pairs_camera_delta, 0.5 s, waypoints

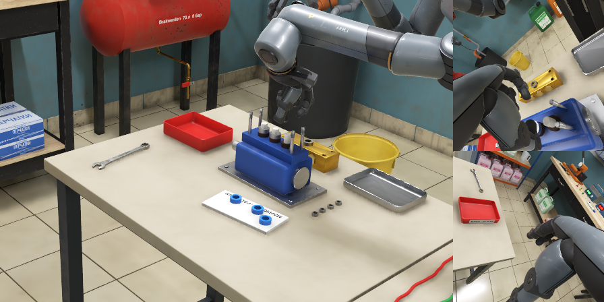R 179 -335 1959, -5 90 43, -100 -6 0, 96, tips 17 -13 122, 29 106 123, 6 107 125, -18 107 121. L 137 -70 1637, -17 86 49, -55 33 -77, 19, tips 17 -22 108, 26 -71 109, 6 -44 75, -13 -40 67. Base. Camera 787, 5 -90 -43

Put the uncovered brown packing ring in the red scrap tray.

R: position x=+0 y=+0 z=+1 | L: position x=-7 y=+22 z=-3 rotation rx=-0.3 ry=-0.4 rz=-0.4 grip=+1 thumb thumb_x=+0 thumb_y=+0 thumb_z=+0 index index_x=-1 index_y=+0 index_z=+0 middle middle_x=+0 middle_y=+0 middle_z=+0 ring ring_x=+0 ring_y=+0 ring_z=-1 | base forward=+0 left=+0 turn_left=+0.0
